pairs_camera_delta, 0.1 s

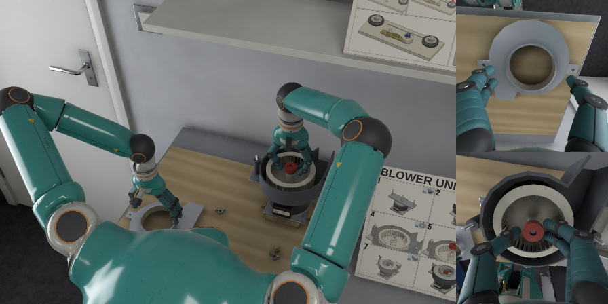R 165 39 1428, 6 71 70, 97 11 -20, 35, tips 0 -26 145, 12 26 147, -12 26 147. L -198 159 1467, 6 72 70, -92 -22 32, 116, tips 0 67 146, 12 -66 147, -12 -66 147. Base. Camera 1207, -6 -72 -70

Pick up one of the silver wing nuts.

R: position x=+0 y=+0 z=+0 grip=+3 thumb thumb_x=+0 thumb_y=-2 thumb_z=+0 index index_x=+0 index_y=+2 index_z=+0 middle middle_x=+0 middle_y=+1 middle_z=+0 | L: position x=+0 y=+0 z=+0 grip=+1 thumb thumb_x=+0 thumb_y=+0 thumb_z=+0 index index_x=+0 index_y=+0 index_z=+0 middle middle_x=+0 middle_y=+0 middle_z=+0 | base forward=+0 left=+0 turn_left=+0.0
